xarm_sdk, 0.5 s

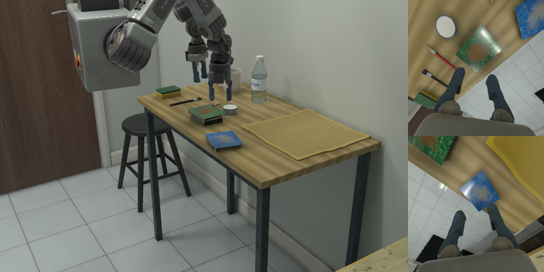R 350 -87 163, 3 6 -100, 89 -46 0, 40. L 359 128 169, 6 -7 -100, -76 -64 0, 40. Base. Camera -193 -1442 673, 31 86 -41, 94 -35 -3
right.set_servo_cartesian([349.8, -87.4, 162.9, -179.9, -3.7, 62.3])
right.set_gripper_position(472)
left.set_servo_cartesian([358.7, 128.2, 168.6, -179.8, -5.5, -49.9])
left.set_gripper_position(472)
base.move(0.0, 0.0, 0.0)

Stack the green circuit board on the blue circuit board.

right.set_servo_cartesian([376.6, 14.4, 99.2, -181.8, -6.0, 96.8])
left.set_servo_cartesian([352.6, 180.0, 98.1, -178.0, -7.5, -77.0])
base.move(-0.1, 0.1, 0.0)
